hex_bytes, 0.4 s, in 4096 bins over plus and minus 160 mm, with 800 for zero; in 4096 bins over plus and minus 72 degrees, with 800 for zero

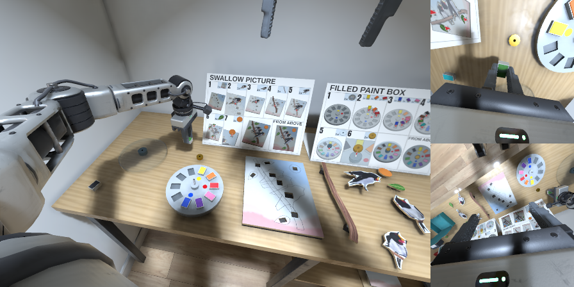R 127 35 257, 0 100 0, -91 0 42, 110. L -108 426 506, 1 100 2, -33 2 -94, 21. Base. Head 25 42. Camera 510, 0 67 74, 100 0 0

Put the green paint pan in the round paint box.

8008008008008008000008DFC9A79F8308266F7FFF800800800800800
